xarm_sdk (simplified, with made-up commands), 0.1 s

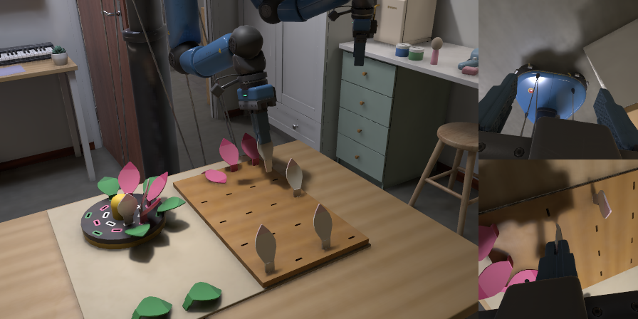R 341 -486 127, 20 -22 -96, 59 -76 30, 3. L 572 23 190, 0 0 -100, 0 -100 0, 94. Base. Camera 488 -1477 581, -18 87 -45, 98 19 -3
right.set_servo_cartesian([340.9, -486.0, 127.3, 162.8, -1.3, 38.2])
right.set_gripper_position(24)
left.set_servo_cartesian([571.6, 22.6, 190.4, -179.9, -0.1, 0.0])
left.set_gripper_position(850)
base.move(0.0, 0.0, 0.0)

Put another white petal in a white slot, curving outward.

right.set_servo_cartesian([303.3, -517.0, 149.1, 164.2, -1.8, 31.1])
right.set_gripper_position(37)
left.set_servo_cartesian([571.5, 22.3, 190.5, -179.9, -0.1, 0.0])
base.move(-0.1, -0.1, 0.0)
